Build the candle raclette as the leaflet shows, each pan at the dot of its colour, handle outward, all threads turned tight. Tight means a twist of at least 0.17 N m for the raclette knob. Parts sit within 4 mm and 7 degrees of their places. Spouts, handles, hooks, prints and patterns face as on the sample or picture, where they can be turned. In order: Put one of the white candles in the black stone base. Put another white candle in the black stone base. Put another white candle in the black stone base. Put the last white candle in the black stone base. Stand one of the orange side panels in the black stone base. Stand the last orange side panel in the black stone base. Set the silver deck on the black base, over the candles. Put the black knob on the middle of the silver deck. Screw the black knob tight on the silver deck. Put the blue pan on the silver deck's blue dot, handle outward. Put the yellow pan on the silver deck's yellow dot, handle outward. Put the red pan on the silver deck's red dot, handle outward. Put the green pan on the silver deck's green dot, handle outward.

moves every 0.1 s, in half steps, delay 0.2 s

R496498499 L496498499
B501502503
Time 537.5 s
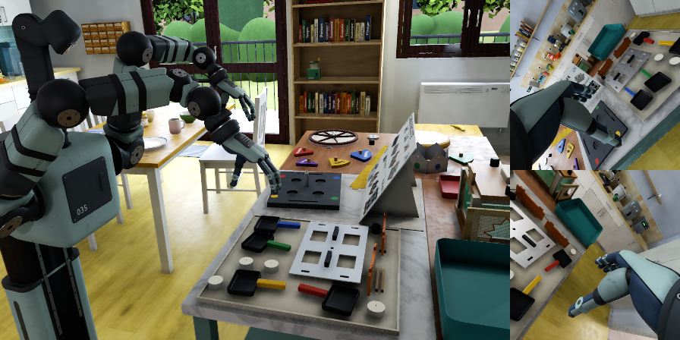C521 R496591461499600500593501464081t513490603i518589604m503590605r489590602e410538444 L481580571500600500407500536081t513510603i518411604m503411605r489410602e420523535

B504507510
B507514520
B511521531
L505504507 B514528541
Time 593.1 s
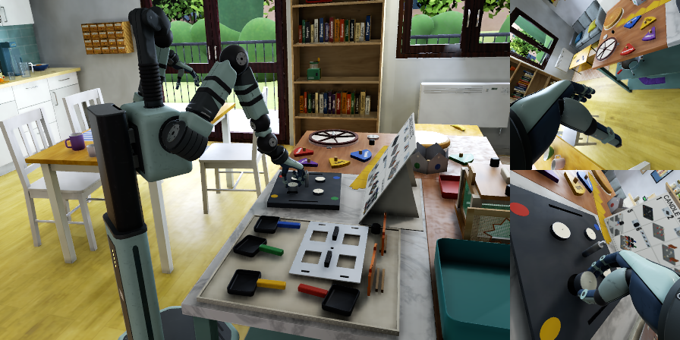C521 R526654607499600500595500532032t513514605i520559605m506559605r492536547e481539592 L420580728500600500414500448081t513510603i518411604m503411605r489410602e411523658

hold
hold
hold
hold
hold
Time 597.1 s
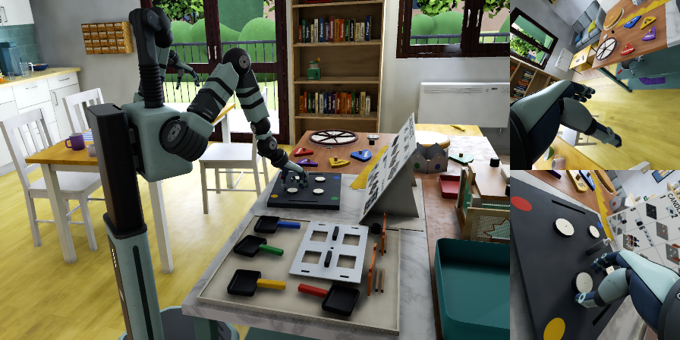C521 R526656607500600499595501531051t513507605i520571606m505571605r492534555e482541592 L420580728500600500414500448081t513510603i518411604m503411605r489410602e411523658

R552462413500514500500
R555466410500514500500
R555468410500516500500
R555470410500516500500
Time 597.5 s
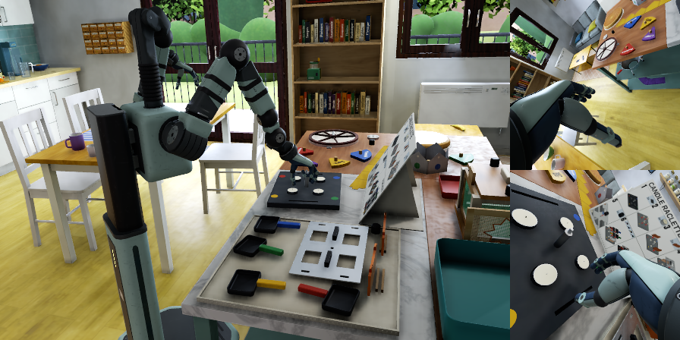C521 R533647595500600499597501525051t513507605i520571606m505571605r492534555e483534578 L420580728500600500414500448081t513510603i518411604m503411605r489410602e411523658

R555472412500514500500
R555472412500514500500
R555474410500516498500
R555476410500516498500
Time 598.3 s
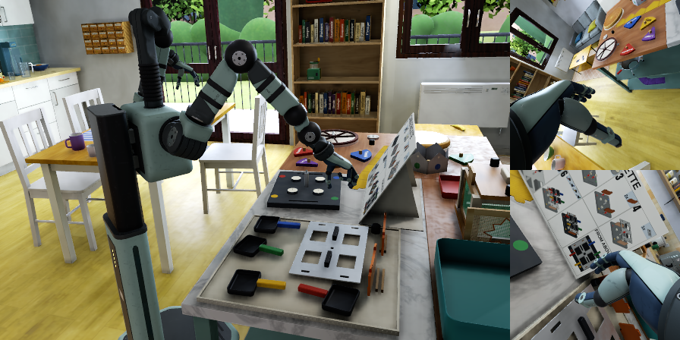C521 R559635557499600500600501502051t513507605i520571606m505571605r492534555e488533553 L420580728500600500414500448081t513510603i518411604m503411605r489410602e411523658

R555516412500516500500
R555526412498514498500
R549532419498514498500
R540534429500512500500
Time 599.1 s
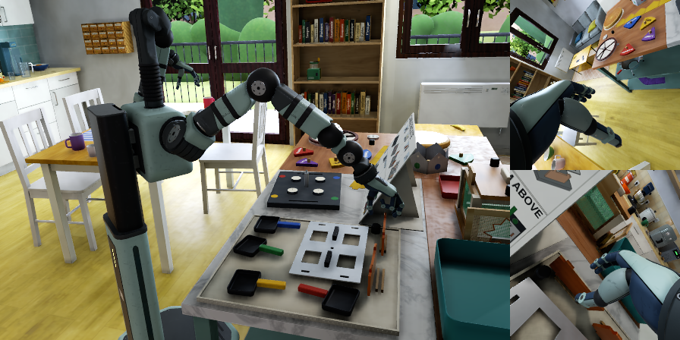C521 R583642519499600500598501480051t513507605i520571606m505571605r492534555e503552537 L420580728500600501414500448081t513510603i518411604m503411605r489410602e411523658

hold
hold
hold
hold
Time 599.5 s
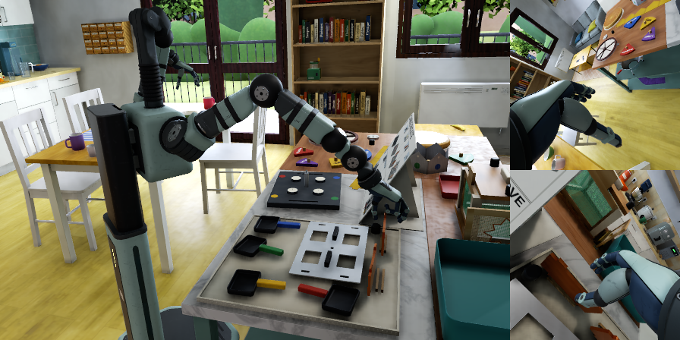C521 R585643517500600500598500478051t513507605i520571606m505571605r492534555e504554536 L420580728500600501414500448081t513510603i518411604m503411605r489410602e411523658

hold
R495496505
hold
hold
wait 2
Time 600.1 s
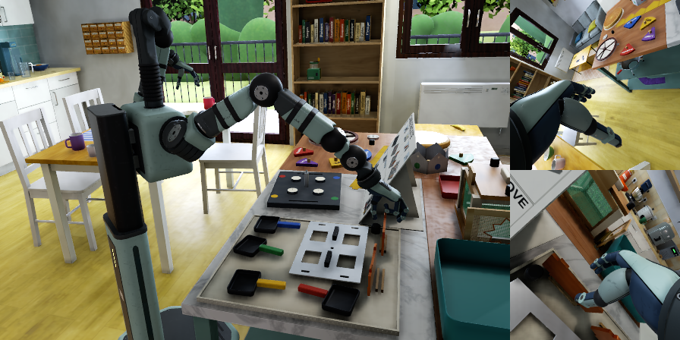C521 R585643517499600500598500478051t513507605i520571606m505571605r492534555e504554537 L420580728500600501414500448081t513510603i518411604m503411605r489410602e411523658

Rt500498500i499503500m500501500r500499501
Rt500493501i499509501m499506501r500498512
Rt500487500i498514500m499512501r499506532
Rt500485499i498513499m498515500r498538544
Rt500489498i498509498m499513499r498552534
Rm499507499r499544514
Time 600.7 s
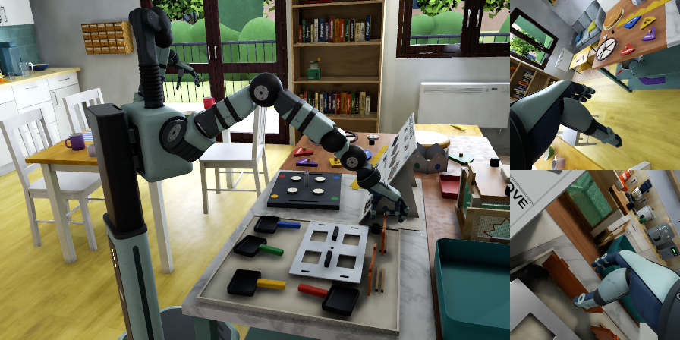C521 R585643517500600500598500478066t512500606i519581606m505577606r492532570e504554537 L420580728500600501414500448081t513510603i518411604m503411605r489410602e411523658

Ri500502499r500524501
Rr500512498
R498500502t500501501i500496501m500499500r500501499
R496512501t500505501i500493501m500495500r500494499
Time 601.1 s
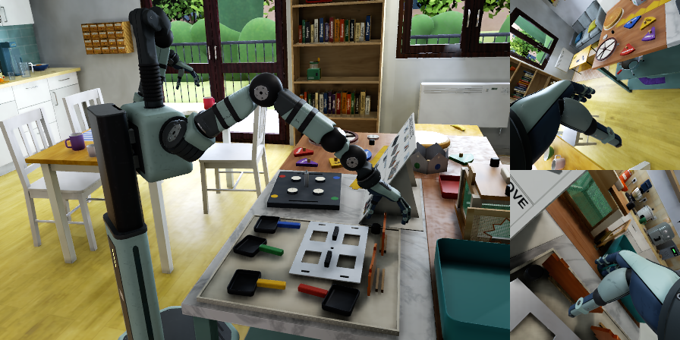C521 R585643517500600500598500478081t512490603i517589604m503589605r490584603e504554537 L420580728500600501414500448081t513510603i518411604m503411605r489410602e411523658

R494526501t500508501i500490501m500492500r500490500
R496532501t500511501i500489500m500490500r500490500
R498530502t500510501i500489500m500489500r500489500
R498524500i500489500m500489500r500489500
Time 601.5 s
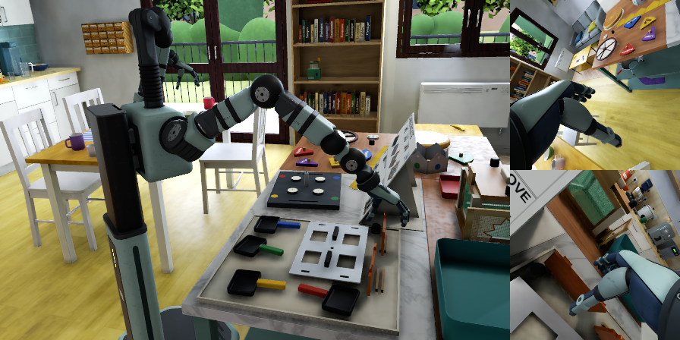C521 R584647517499600500598500478077t512493604i517581605m503585605r490581602e505555537 L420580728500600501414500448081t513510603i518411604m503411605r489410602e411523658

R496518501t500504499i500490500m500489500r500489500
R496508501t500503498i500489500m500489500r500489500
Rt500506499i500489500m500489500r500489500
Rt500509500i500489500m500489500r500495500
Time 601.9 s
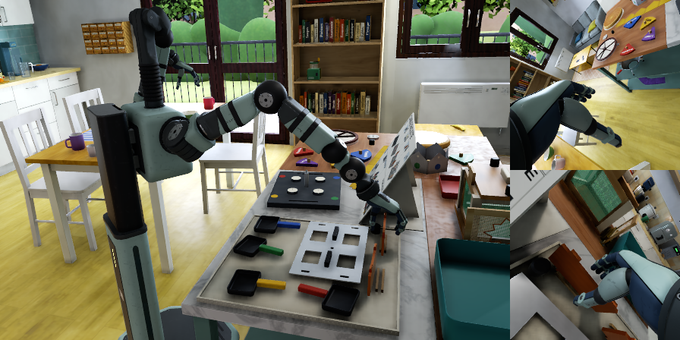C521 R584653517499600500598501478053t512504605i517568605m503571605r490568602e507559536 L420580728500600501414500448081t513510603i518411604m503411605r489410602e411523658

R498498500500498500500t500510500i500495500m500495500r500495500
Rt500511500i500496500m500494500r500496500
Rt500511500
Rt500502499i500497499m500498499
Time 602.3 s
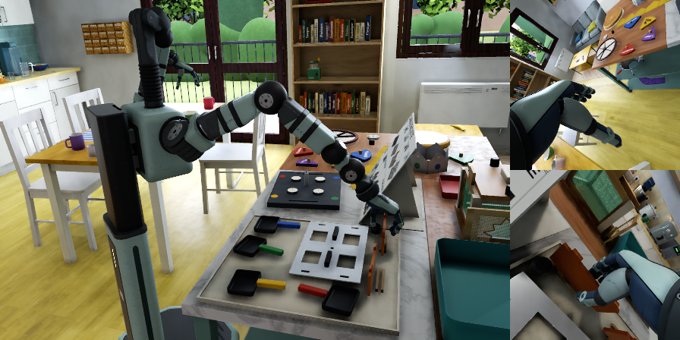C521 R584653518499600500598500478032t512512605i517556605m503559606r490558602e507559536 L420580728500600501414500448081t513510603i518411604m503411605r489410602e411523658

Rt501507499i500495499m500496499
Rt500502500i500498500m500497500r500497500
R498496502t500504500i500497500m500496500r500494500
Rt500503500i500497500m500496500
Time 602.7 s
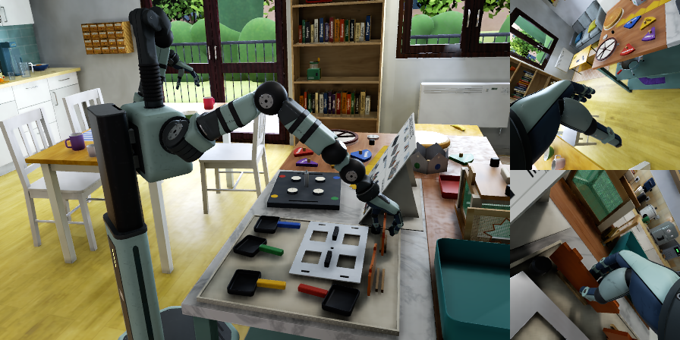C521 R584653517499600500598501479020t513521604i517552605m504555605r490555602e507559536 L420580728500600501414500448081t513510603i518411604m503411605r489410602e411523658

Rt500504500i500496500m500495500r500494500
Rt500504500m500496500r500494500
Rt500504500i500496500m500495500r500494500
Rt500504500i500496500m500495500
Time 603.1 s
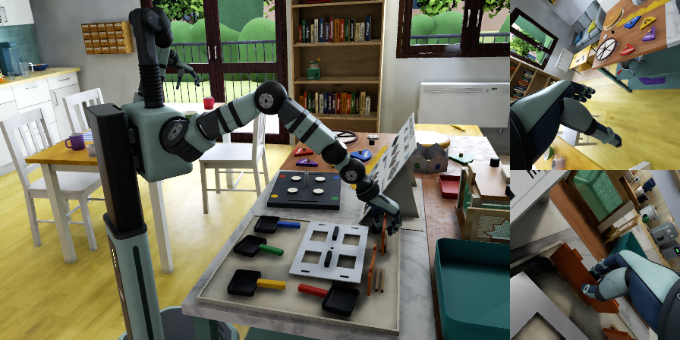C521 R584653518499600500598501479011t513525604i517548605m504550605r490549602e507559536 L420580728500600501414500448081t513510603i518411604m503411605r489410602e411523658

Rt500504500i500496500m500495500
Rt500502500i500498500m500500499r500497499
Rt500507498i500498499m500500499
Rt501512496i500495498m500499499r500498500
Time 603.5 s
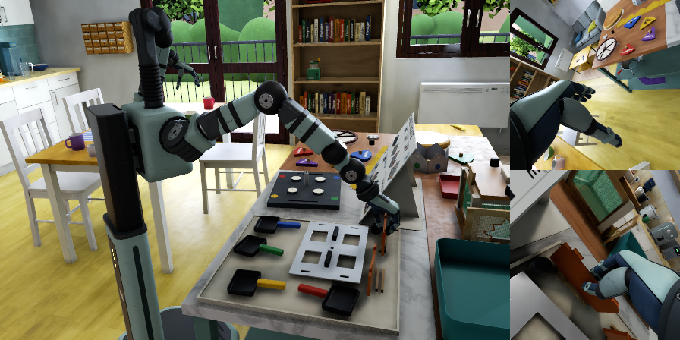C521 R584653518499600500598501479004t513528605i517545605m503544605r490543603e507559536 L420580728500600501414500448081t513510603i518411604m503411605r489410602e411523658

Rt501513495i500495497m500498499r500498499
Rt501513496i499493497m500496499
Ri499492497r501496498
Rr501497499
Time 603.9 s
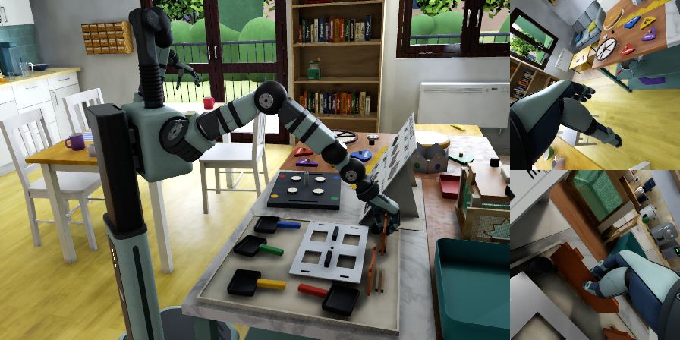C521 R584653518499600500598501479002t513530604i518545605m503544605r489542603e507559536 L420580728500600501414500448081t513510603i518411604m503411605r489410602e411523658

hold
Ri500493497
R498496502
R496486501
R496472499
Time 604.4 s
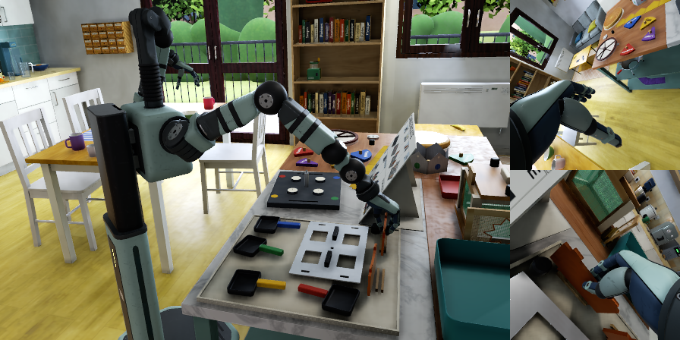C521 R584653518499600500598501479002t513530604i518544605m503543605r490542603e507559536 L420580728500600501414500448081t513510603i518411604m503411605r489410602e411523658

R498452502
R497432503
R495408505
R494394507500498500500
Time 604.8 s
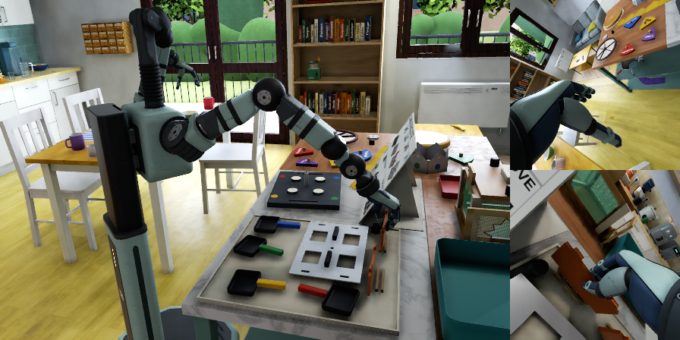C521 R584648518499600500598501479002t513530605i518544605m503543605r490541602e505556536 L420580728500600501414500448081t513510603i518411604m503411605r489410602e411523658

R494390509500496500500
R494390509500496500500
R496388509500496500500
R495390511500496500500
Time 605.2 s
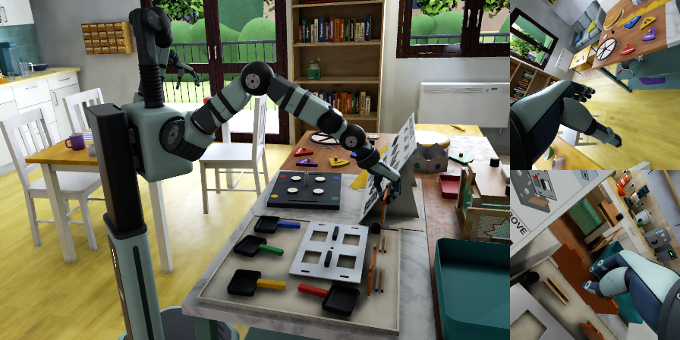C521 R584627519500600500598500480001t513530605i518545605m503543605r490541602e498545538 L420580728500600501414500448081t513510603i518411604m503411605r489410602e411523658

R491394523500492500500
R485408538500486500500
R479452567500476500500
R473496592500466500500
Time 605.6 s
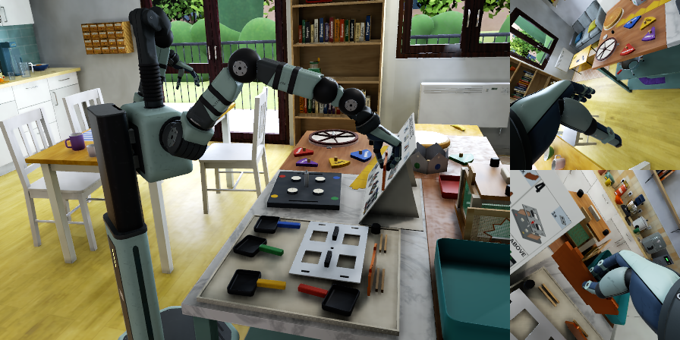C521 R583606521500600500599500483001t513530605i518545605m503543605r490541602e490537541 L420580728500600501414500448081t513510603i518411604m503411605r489410602e411523658

R471518600500462500500
R469526600500462500500
R469528600500464500500
R469530600500464500500
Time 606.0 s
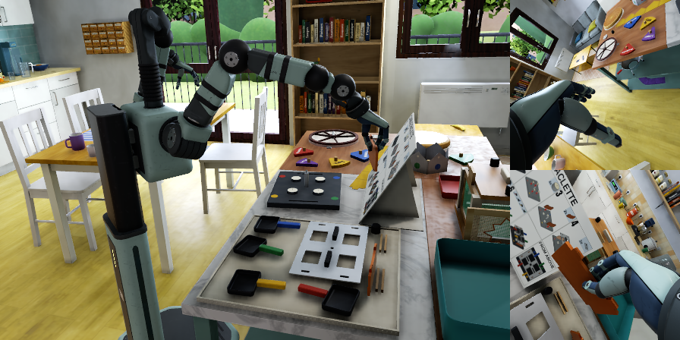C521 R578599540499600500600501507001t513530605i518545605m503543605r490541602e484532545 L420580728500600501414500448081t513510603i518411604m503411605r489410602e411523658

R469530600502464500500
R470530598502464500500
R470532598500462500500
R470534598500462500500
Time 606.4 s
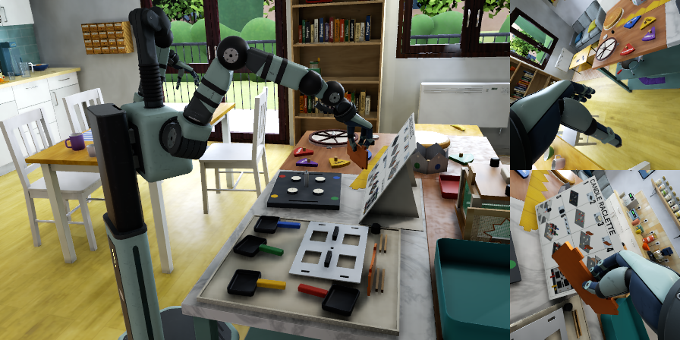C521 R572606559499600499595501531001t513530605i518545605m503543605r490541602e483530550 L420580728500600501414500448081t513510603i518411604m503411605r489410602e411523658

R472532598500464500500
R470534596502466500500
R470534596502464500500
R470536596500464500500
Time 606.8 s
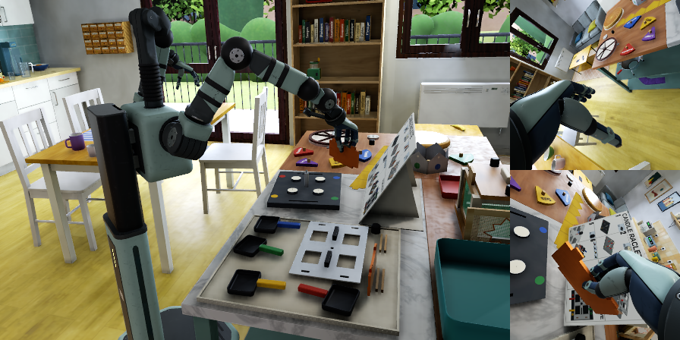C521 R565614583499600499581501559001t513530605i518545605m503543605r490541602e486531556 L420580728500600501414500448081t513510603i518411604m503411605r489410602e411523658

R473536594500464498500
R472536596502464498500
R473538594502466500500
R473538594500466500500
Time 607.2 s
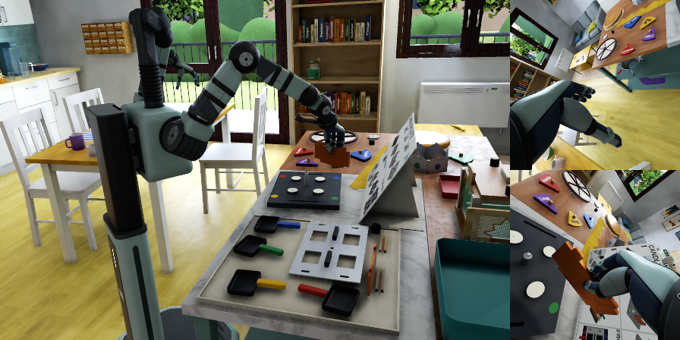C521 R560622602499600499564501577001t513530605i518545605m503543605r490541602e490536564 L420580728500600501414500448081t513510603i518411604m503411605r489410602e411523658

R471538594500464500500t499513495m501496498
R471540592500464500500
R471542592500466500500
R474542588500468500500
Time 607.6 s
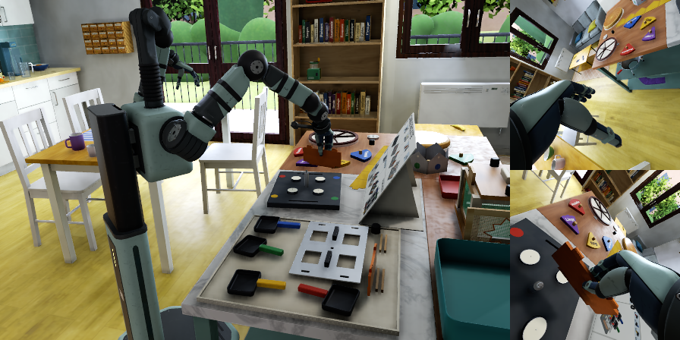C521 R553632626499600499538501592001t513530604i518545605m503543605r490541602e496543575 L420580728500600500414500448081t513510603i518411604m503411605r489410602e411523658

R476542579502470498500
R479538565502474498500
R485530542500484500500
R493520521500492500500
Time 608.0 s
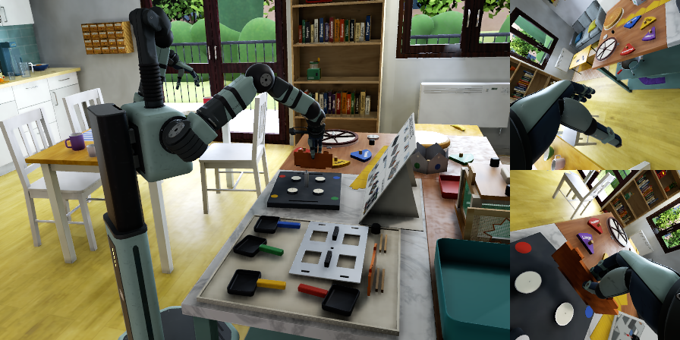C521 R547642645499600499514501599001t513530604i518545605m504543605r490541602e500555585 L420580728500600500414500448081t513510603i518411604m503411605r489410602e411523658

R497508505
hold
R498498498
R498498498
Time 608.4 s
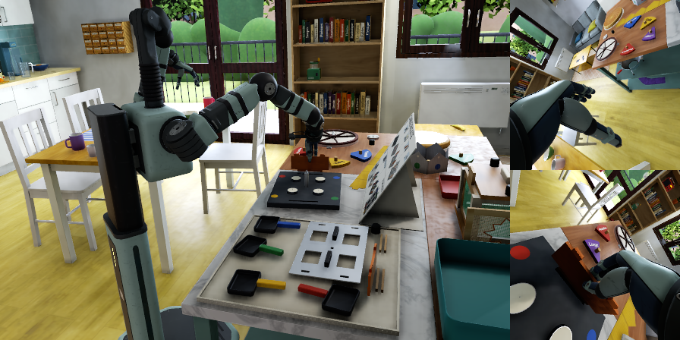C521 R545647652499600499505501600001t513530604i518545605m504543605r490541602e502561589 L420580728500600500414500448081t513510603i518411604m503411605r489410602e411523658

hold
hold
hold
hold
